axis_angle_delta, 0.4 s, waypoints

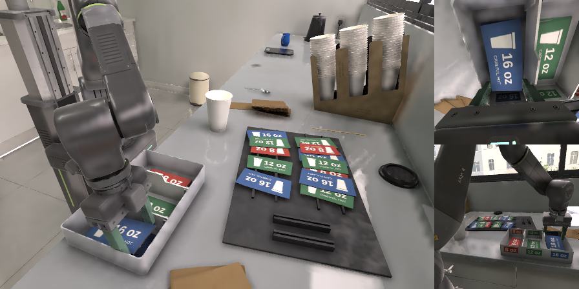R 412 -381 44, 21 -1 -98, 6 100 0, 69. Base. Camera 630 -626 448, -22 80 -55, 96 29 4

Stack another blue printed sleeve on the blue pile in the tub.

position: 0.0 0.0 -0.3; gripper: 7.2
base: 0.0 0.0 0.0
